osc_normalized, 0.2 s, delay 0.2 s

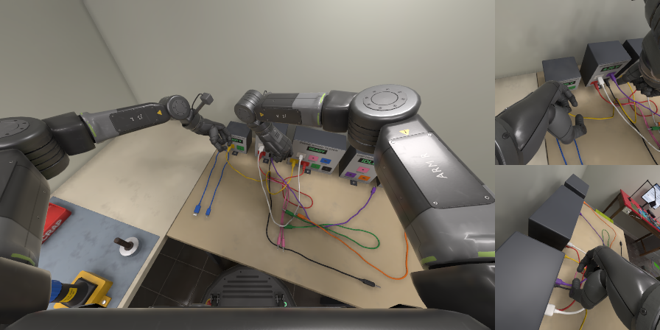R 512 -104 894, 11 1 -99, -44 -90 -5, 6, tips 18 32 107, 18 62 108, 6 44 72, -10 40 63, -22 40 58. L 527 72 912, -47 -49 -74, -88 32 34, 9, tips 18 -30 107, 18 -64 108, 7 -44 75, -10 -40 66, -21 -39 59. Base. Head 0 50. Camera 88 2 1384, 61 0 -79, 0 -100 0

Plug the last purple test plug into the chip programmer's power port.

[-0.095, -0.273, -0.037, -0.001, -0.004, -0.047, 0.88, 0.000, 0.000, 0.000, 0.000, 0.000, 0.000, 0.001, -0.001, 0.006, 0.000, 0.000, 0.000, 0.005, -0.007, 0.005, 0.001, -0.003, 0.000, 0.000, 0.000, 0.000, 0.81, 0.000, 0.000, 0.000, 0.000, 0.000, 0.000, 0.000, 0.000, 0.000, 0.000, 0.000, 0.000, 0.000, 0.000, 0.000, 0.000, 0.000, 0.000, 0.000, 0.000]
